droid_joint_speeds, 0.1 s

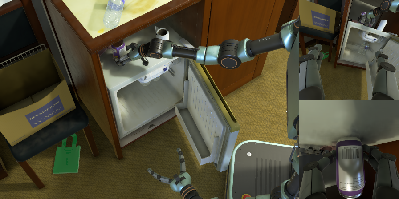R joints 47 4 42 -15 -33 -69, 830 -331 651, 81 -21 -54, 25 97 0, 59, tips 0 -38 145, 12 38 146, -12 38 146. L joints -4 9 74 111 -50 -9, 530 137 546, 69 -72 -7, -69 -69 22, 126, tips 0 75 145, 12 -74 147, -12 -74 147. Torso joints 465. Camera 397 785 1937, 15 -56 -82, -98 -20 -5

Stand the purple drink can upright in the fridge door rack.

[-0.07, 0.00, 0.28, 0.08, -0.21, -0.09, 0.65, 0.000, 0.000, 0.000, 0.000, 0.000, 0.000, 0.000, 0.000, 0.000, 0.15, 0.02, -0.07, -0.13, -0.21, 0.11, 0.08, 0.000, -0.060, 0.000, 0.000, 0.060, 0.000, 0.000, 0.060, 0.000, 0.000]
